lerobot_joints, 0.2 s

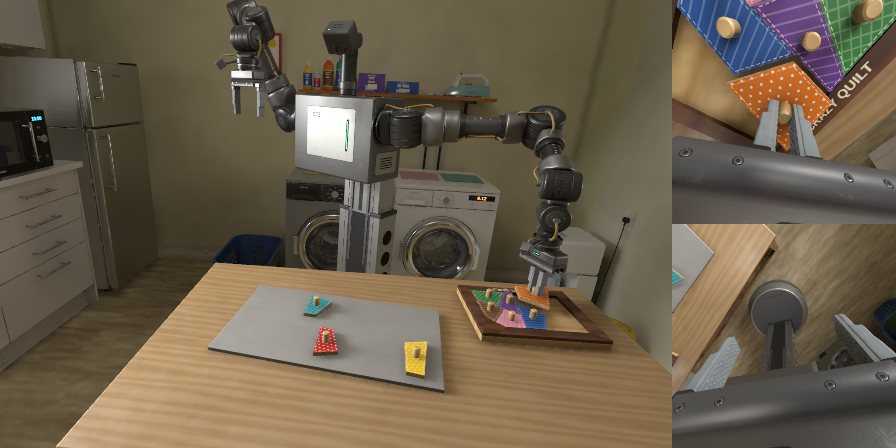R joints 161 19 -121 121 -50 55 -166, 360 -140 473, 0 0 -100, 0 -100 0, 110. L joints 79 123 -111 101 -59 0 -144, 55 700 65, -1 0 -100, -51 -86 0, 14. Torso joints 762. Base. Camera 1127 900 543, -72 -62 -32, -66 75 5
{"right_j1.pos": 161.0, "right_j2.pos": 19.4, "right_j3.pos": -120.7, "right_j4.pos": 121.3, "right_j5.pos": -49.5, "right_j6.pos": 54.7, "right_j7.pos": -166.2, "right_grip.pos": 100, "left_j1.pos": 78.5, "left_j2.pos": 123.1, "left_j3.pos": -111.5, "left_j4.pos": 101.0, "left_j5.pos": -58.7, "left_j6.pos": 0.4, "left_j7.pos": -143.7, "left_grip.pos": 13, "t1.pos": 762.5, "forward.pos": 0.0, "left.pos": 0.0, "turn_left.pos": 0.0}

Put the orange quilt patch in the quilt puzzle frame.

{"right_j1.pos": 161.0, "right_j2.pos": 19.5, "right_j3.pos": -120.7, "right_j4.pos": 121.4, "right_j5.pos": -49.5, "right_j6.pos": 54.6, "right_j7.pos": -166.2, "right_grip.pos": 100, "left_j1.pos": 79.5, "left_j2.pos": 122.4, "left_j3.pos": -114.3, "left_j4.pos": 100.3, "left_j5.pos": -56.7, "left_j6.pos": -0.2, "left_j7.pos": -143.9, "left_grip.pos": 0, "t1.pos": 762.5, "forward.pos": 0.0, "left.pos": 0.0, "turn_left.pos": 0.0}
